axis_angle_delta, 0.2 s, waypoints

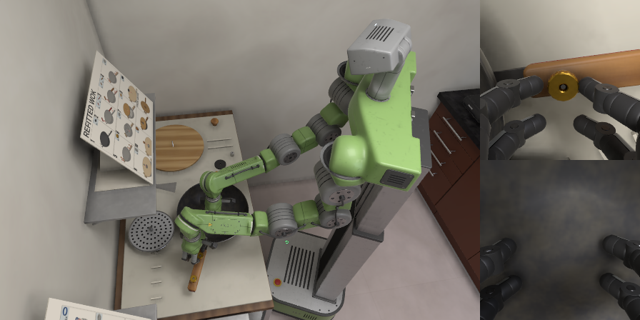R 491 148 31, 1 1 -100, -28 96 1, 71, tips 18 -43 146, 18 43 147, -18 43 147, -18 -43 146. L 486 358 103, 0 0 -100, 6 100 0, 28, tips 18 22 147, 18 -22 147, -18 -20 146, -18 20 146. Base. Camera 200 825 1327, 16 -61 -78, -96 -29 2

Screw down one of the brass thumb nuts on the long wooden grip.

right position: -0.3 -0.2 -1.3; rotation: -0.69 0.72 0.04 0.5; gripper: 7.0; thumb: 0.0 0.0 0.0; index: 0.0 -0.1 0.1; middle: 0.0 -0.1 0.0; ring: 0.0 0.6 0.1
left position: -0.1 1.0 -0.1; rotation: 0.00 0.00 1.00 30.0; gripper: 2.9; thumb: 0.0 0.0 0.0; index: 0.0 -0.1 0.0; middle: 0.0 -0.2 0.1; ring: 0.0 0.1 0.0
base: 0.0 0.0 0.0
